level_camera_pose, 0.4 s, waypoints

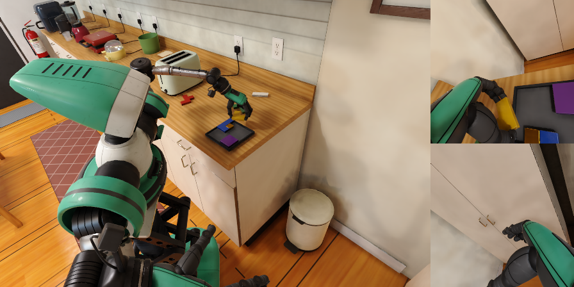R -15 407 176, 66 36 66, 67 12 -73, 96, tips 15 -12 123, 21 106 124, 4 106 125, -13 107 122, -28 104 102. L 38 661 924, 2 100 1, -96 1 30, 54, tips 15 -9 124, 24 -79 125, 7 -79 125, -10 -43 56, -22 -42 51. Base. Camera 737, -8 66 75, 99 11 0
R496602294566536566567512427096t500500500i500500500m500500500r500500500l500500500 L510665481502600501404501530054t500500500i500500500m500500500r500500500l500500500 B500500500

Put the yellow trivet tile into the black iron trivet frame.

L491669474501600500419501559040t501484498i499507499m500507499l501501500
